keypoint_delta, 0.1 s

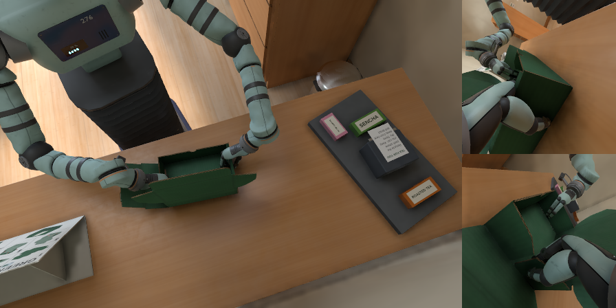R -247 944 225, 4 98 -21, 98 0 20, 0, tips 14 32 104, 22 41 105, 4 43 104. L -32 963 308, -5 94 -34, 98 11 17, 4, tips 11 -28 104, 17 -45 104, 4 -46 104. Base. Camera 983, -3 94 34, 100 3 0

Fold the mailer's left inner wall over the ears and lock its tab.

R500504500500500500500500500t501518493i494489495m500497498 L501511502495499495504500497t502483494i500511495m500503498 B500500500
